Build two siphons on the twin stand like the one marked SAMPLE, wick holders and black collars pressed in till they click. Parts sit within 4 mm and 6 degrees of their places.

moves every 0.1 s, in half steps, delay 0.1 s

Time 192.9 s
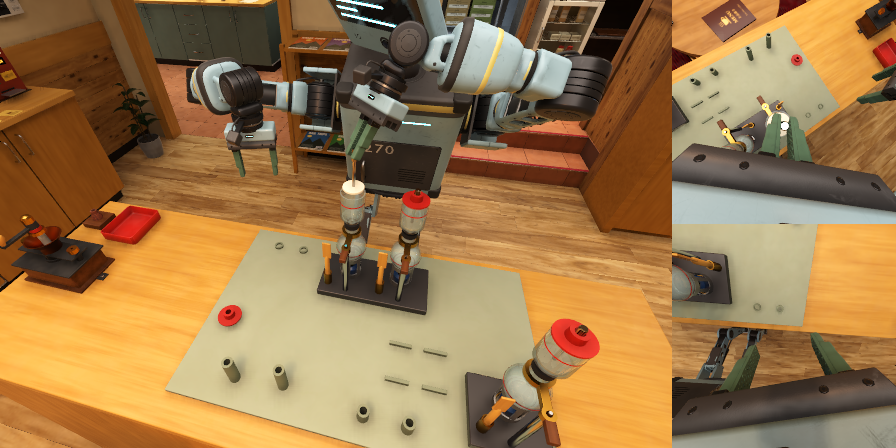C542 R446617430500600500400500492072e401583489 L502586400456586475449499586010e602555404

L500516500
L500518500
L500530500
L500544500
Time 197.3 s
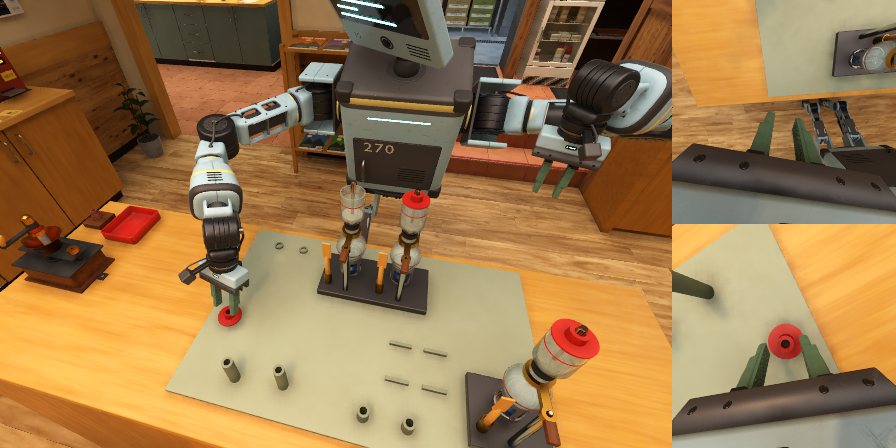C542 R428673366488596476411500546043e416603452 L604604391499600500415500552026e668579425

R498510499
R498520499
R498528499502498501500
R499530497
R500524500
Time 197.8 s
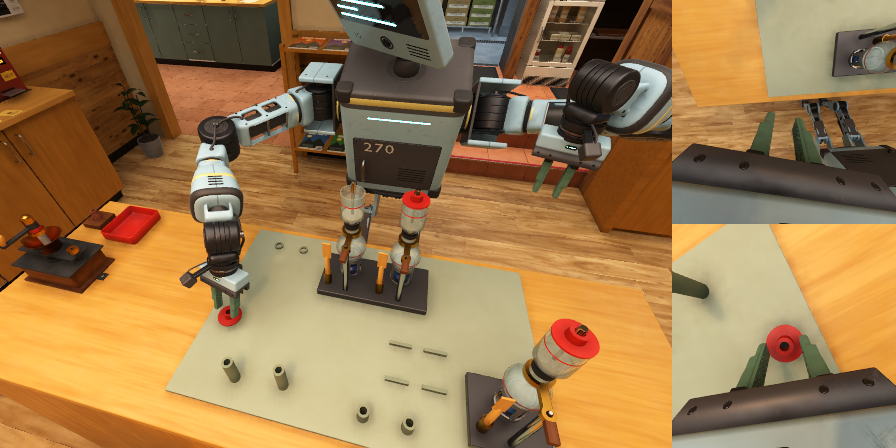C542 R428676365488596476411500546043e417605451 L604604391499600500415500552026e668579425

R500512500
hold
hold
R500500500500500500460
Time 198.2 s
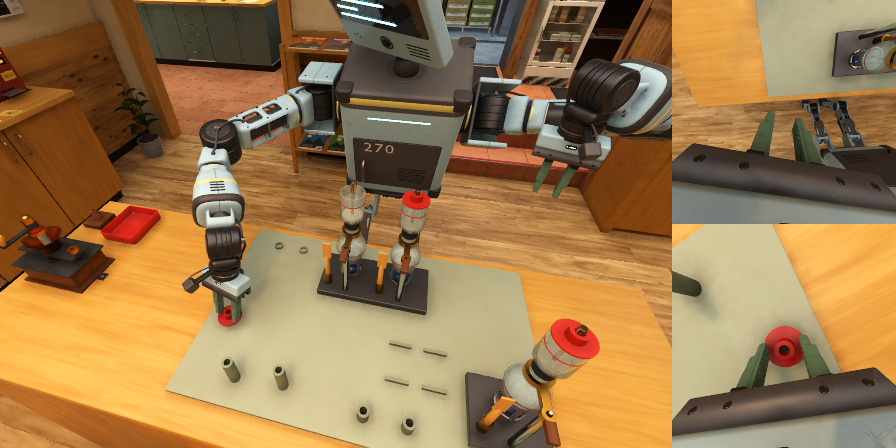C542 R428680365488596477411500545043e417606451 L604604391499600500415500552026e668579425

R500500500500500500460
R500500500500500500460
R500500500500500500471
R500498500
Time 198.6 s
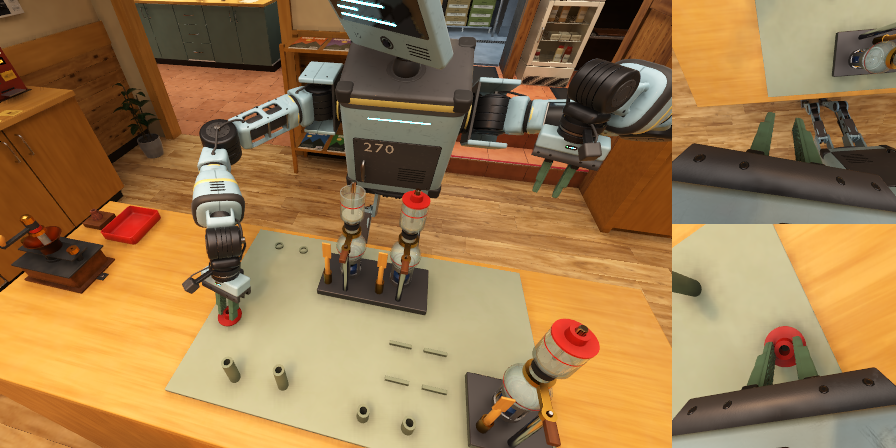C542 R428680365488596477411500545025e417606451 L604604391499600500415500552026e668579425

R502480501
R502458501
R507432503498498499500
R516414508501496498500
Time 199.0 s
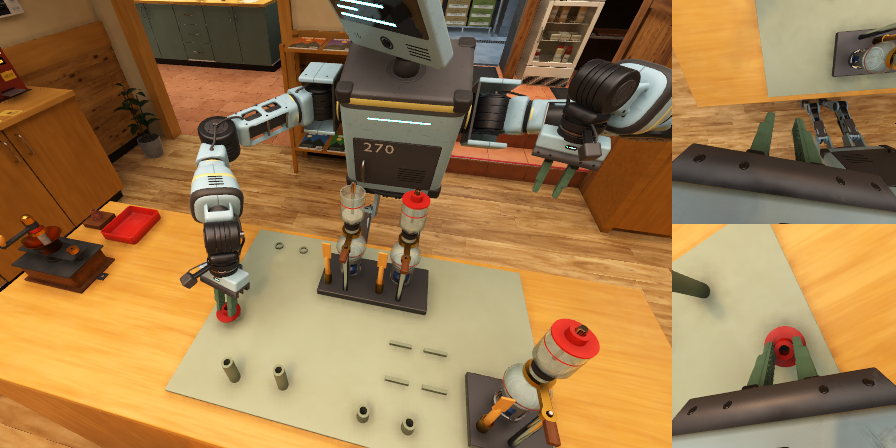C542 R428674365488596476411500545025e417604451 L604604391499600500415500552026e668579425

R530402512500492500500e490450511
R540402517500490500500
R555408524500488500500
R565414527501486498500
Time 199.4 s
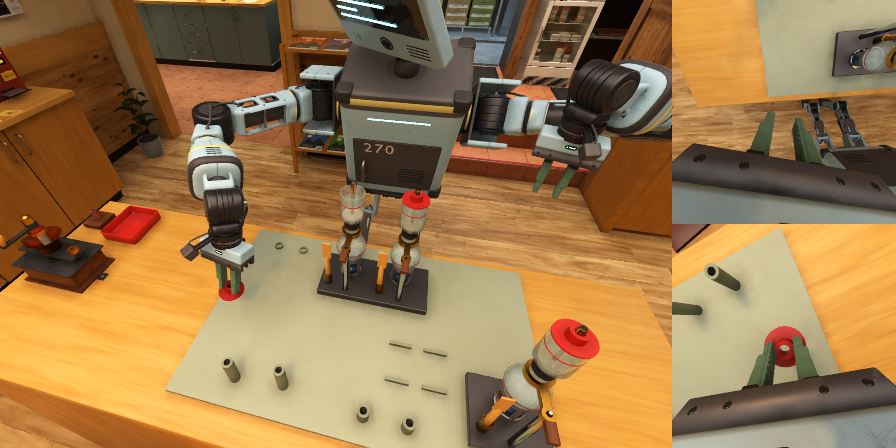C542 R433656368489596475409500541025e414595454 L604604391499600500415499552026e668579424

R570422529503486499500
R574426531502486501500
R577428533500486500500
R579428534500486500500
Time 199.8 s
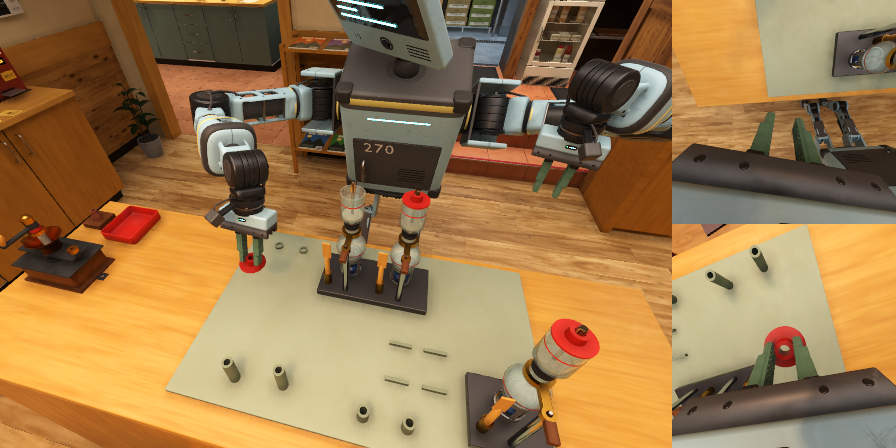C542 R448639374492596475405500531025e414587456 L604604391499600500415500552026e668579424

R579428534500484500500e517456493
R579428534500484500500
R577428533501486498500
R578430536503486499500
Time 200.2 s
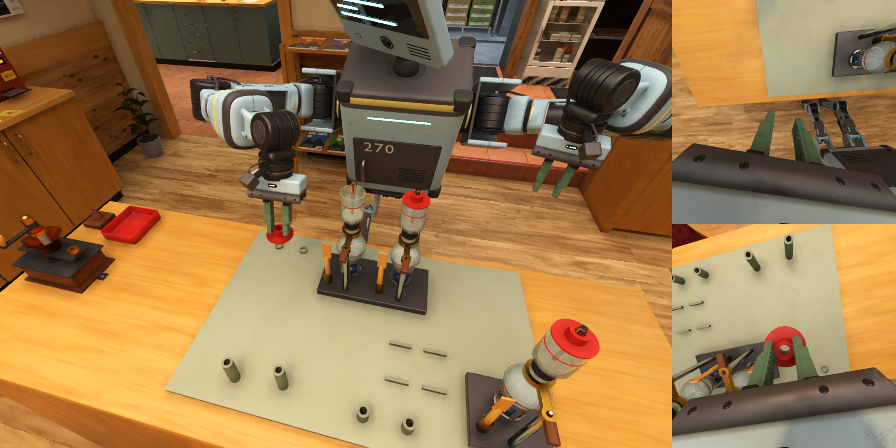C542 R467622383494596474402499519025e417579455 L604604391499600500415500552026e668579425

R577426535500486500500
R577428535500484500500
R579426534500484500500
R579428534500484500500e543452485
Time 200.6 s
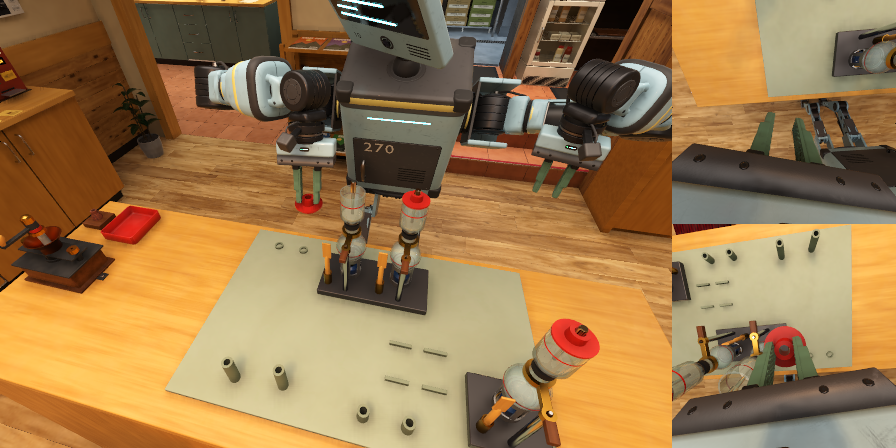C542 R481608389497596473400499510025e423571451 L604604391499600500415500552026e668579425

R579432534501486498500e544452488
R577440535501486498500e545460486
R568464530500488500500e540470486
R553496523502492501500e531484486
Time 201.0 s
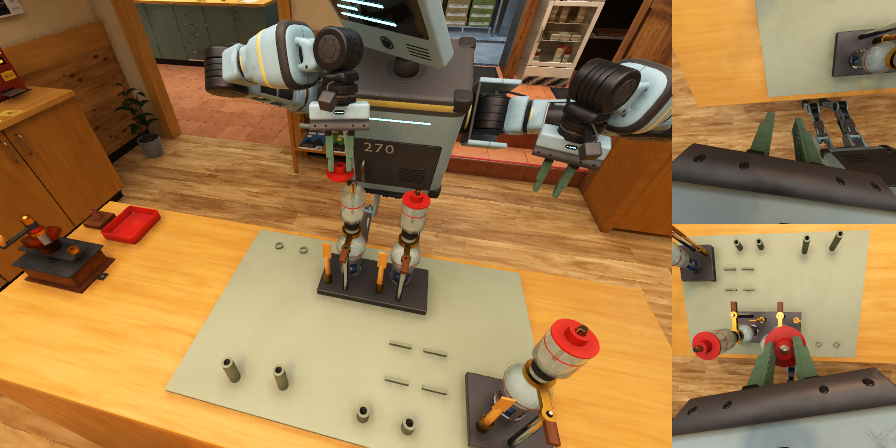C542 R498593397500596473400499499025e433561448 L604604391499600500415500552026e668579425

R530516512
R509526504
R500520500
hold
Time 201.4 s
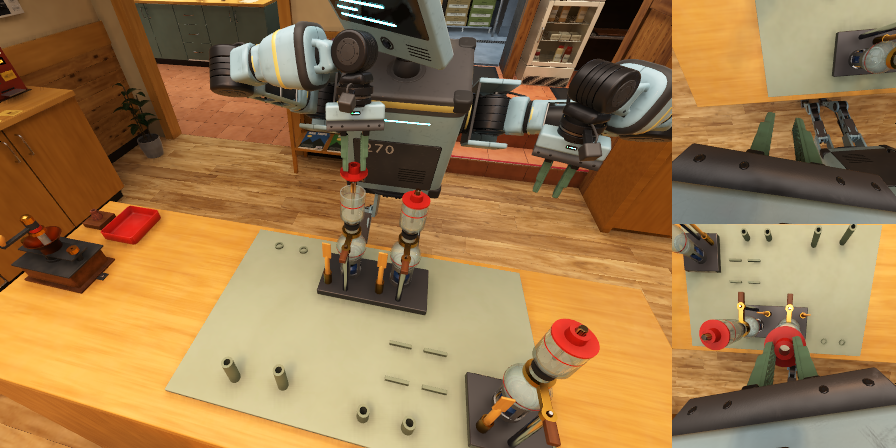C542 R505596400500597474400499496025e436560446 L604604391499600500415500552026e668579424

hold
R500500500
hold
R499506497
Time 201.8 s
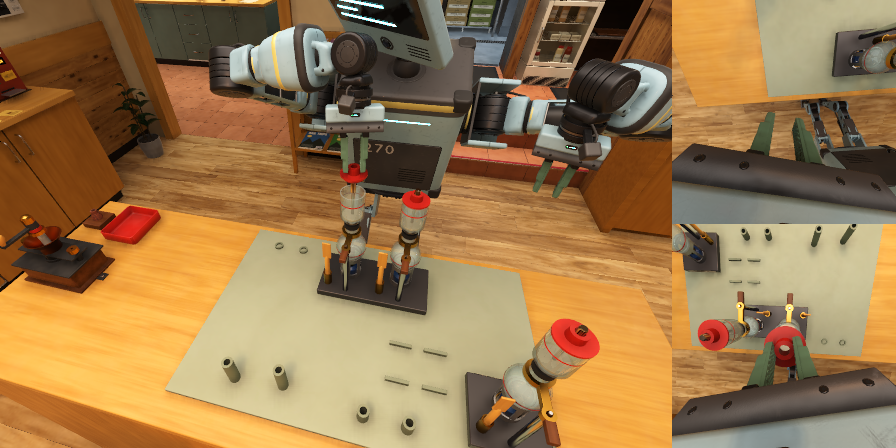C542 R505596400500597474400499496025e436560446 L604604391499600500415500552026e668579424

R500514496
R499518497
R500518500
R500524500
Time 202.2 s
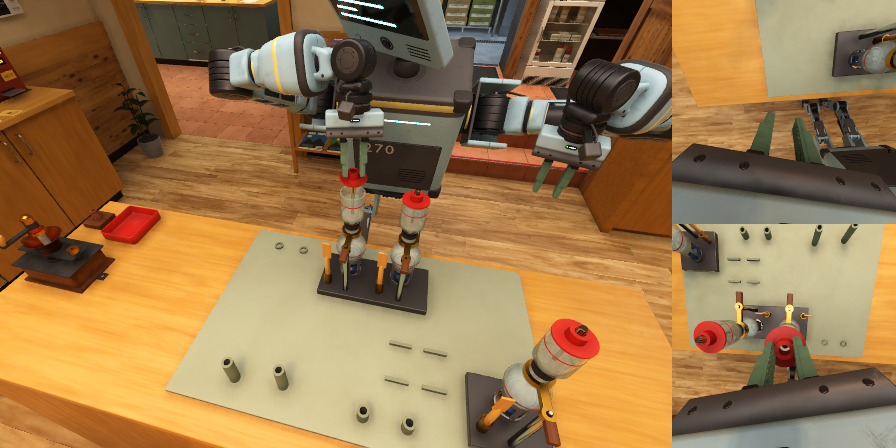C542 R505599399500597474400499496025e436561445 L604604391499600500415500552026e668579424

R500532500
R500536500
R501534498
R500524500
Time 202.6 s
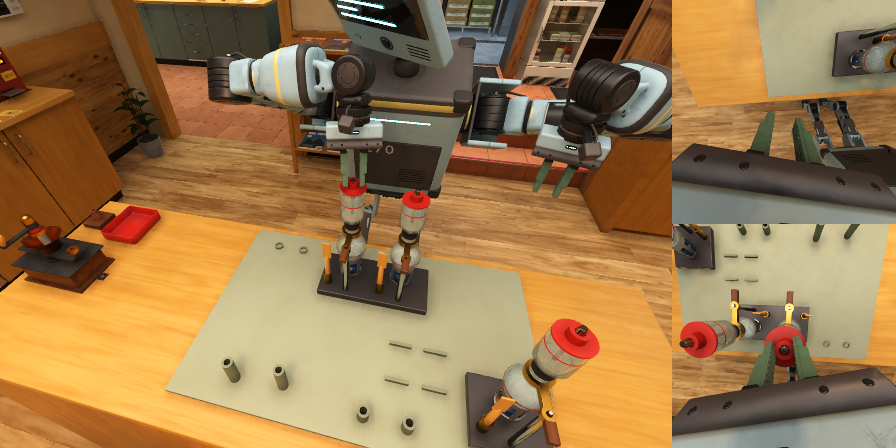C542 R505606399500597474400499495025e435564445 L604604391499600500415500552026e668579424

R500512500
R500504500
hold
R500502500500500500500
hold
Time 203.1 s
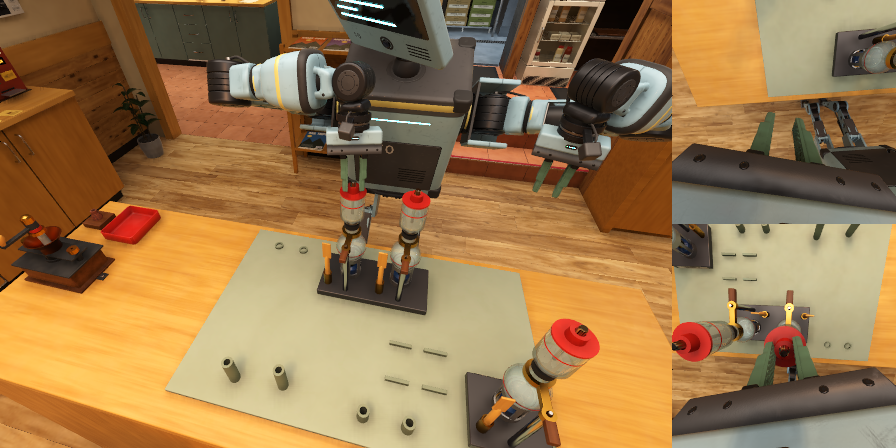C542 R505608399500597474400499496025e434566444 L604604391499600500415500552026e668579425

R500502500500500500516
hold
hold
hold
R500496500
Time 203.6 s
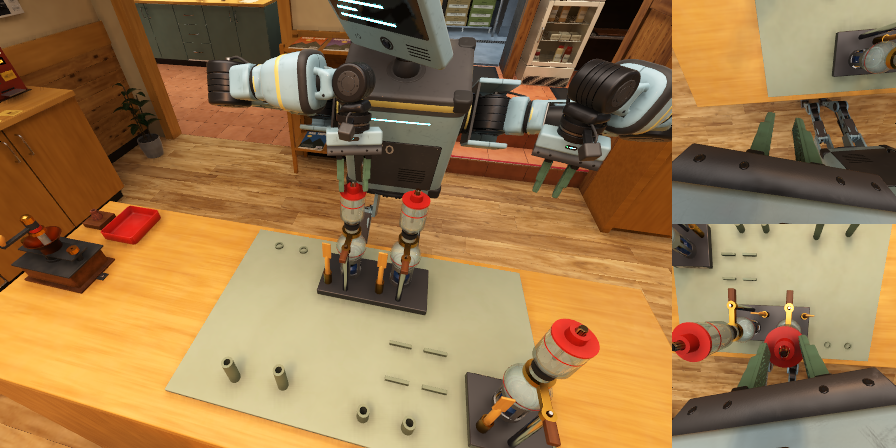C542 R505608399500597474400499496041e434566444 L604604391499600500415500552026e668579424

R500480500
R497460501e501478512
R488440507
R472428516503500499540
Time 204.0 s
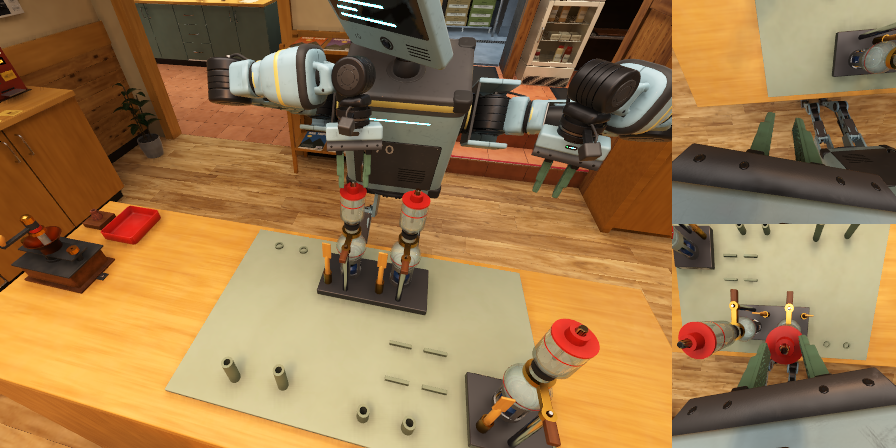C542 R505604399500597474400499496041e435564445 L604604391499600500415500552026e668579424

R446440529507500499540
R421464540511500501540
R407488546513500502540e437512556
R403502549513500500539
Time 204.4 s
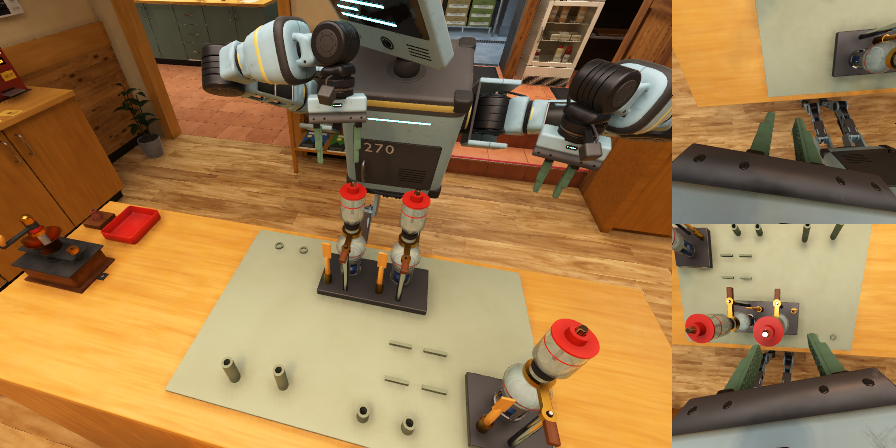C542 R494592405500598478400499496071e429561452 L604604391499600500415499552026e668579425

R403510549513500500500
R406514548513500502500
R405516550513500502500e448534562
R406516548513500502500e453532564
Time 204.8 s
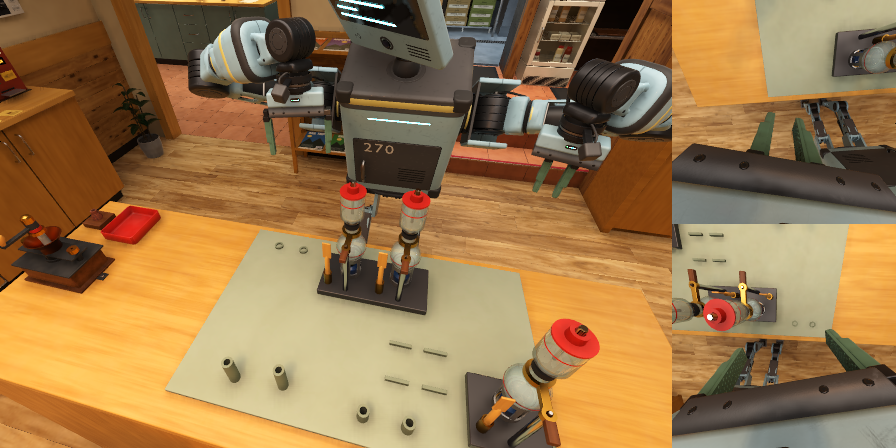C542 R476593414501599486400500496110e415567465 L604604391499600500415499552026e668579425

R407520546513500502500e457534566
R411526546513500500500e462538564
R429530537511500501500e472534553 Le501494503
R448532526506500501500
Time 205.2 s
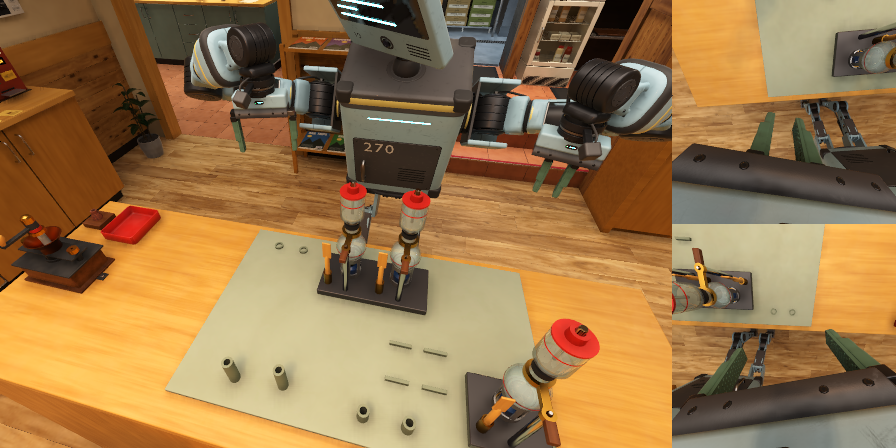C542 R456597424500600495400500495110e406575479 L604604391499600500415499552026e668579425

R468530516504500502500
R485530508
R495518502
hold
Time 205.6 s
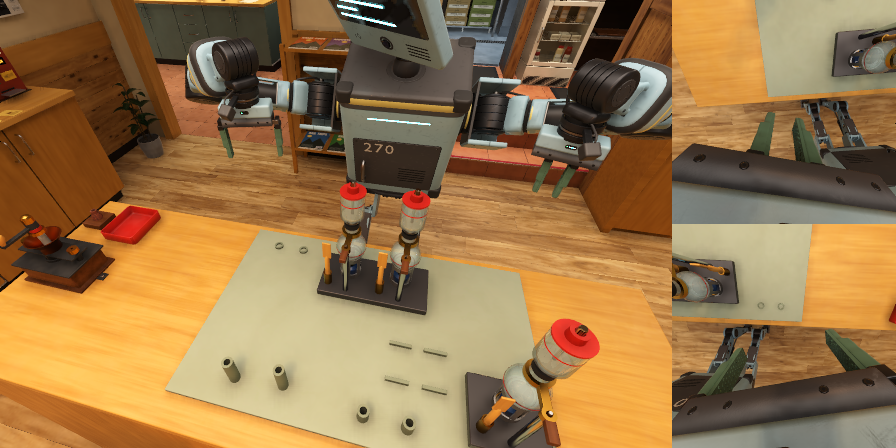C542 R446604430500600499400500495110e402580486 L604604391499600500415499552026e668579425

hold
hold
hold
hold
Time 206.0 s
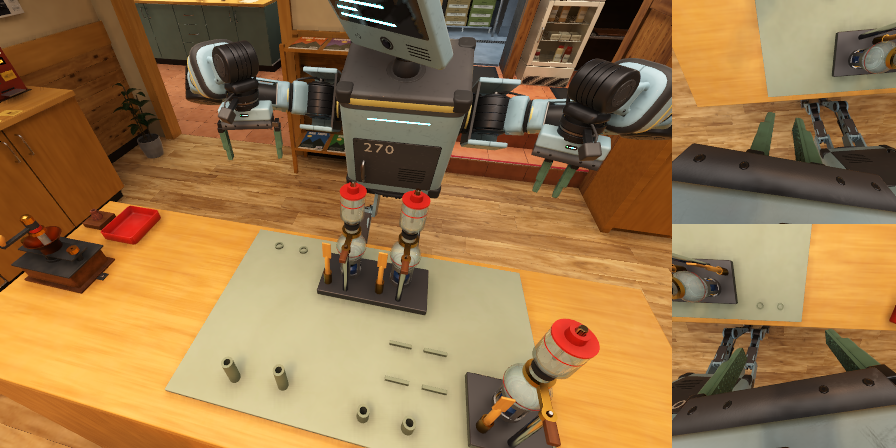C542 R446605430500600500400500495110e402581486 L604604391499600500415500552026e668579425

hold
hold
hold
hold
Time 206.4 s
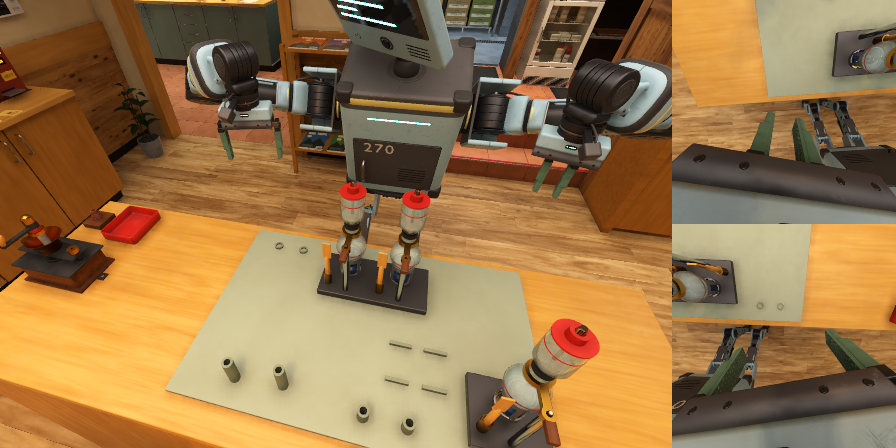C542 R446605430500600500400500495110e402581486 L604604391499600500415500552026e668579425

done
